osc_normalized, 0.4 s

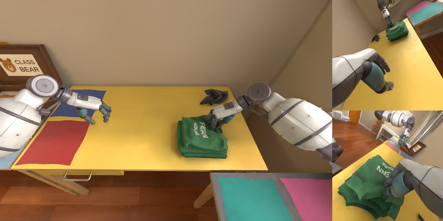R 626 -248 832, 0 14 -99, 0 99 14, 0, tips 20 44 154, 31 64 155, 5 65 155. L 622 330 888, 0 0 -100, -34 94 0, 36, tips 22 -30 153, 30 -86 155, 6 -86 154. Base. Head 0 48. Camera 203 0 1423, 67 0 -74, 0 -100 0

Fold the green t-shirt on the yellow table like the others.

[-0.006, 0.059, 0.191, -0.054, -0.001, -0.001, 1.00, 0.000, 0.000, 0.000, 0.000, 0.000, 0.000, 0.000, 0.000, 0.000, 0.000, 0.000, 0.000, 0.000, 0.000, 0.000, 0.41, 0.000, 0.000, 0.000, 0.000, 0.000, 0.000, 0.000, 0.000, 0.000, 0.000, 0.000, 0.000, 0.000, 0.000]
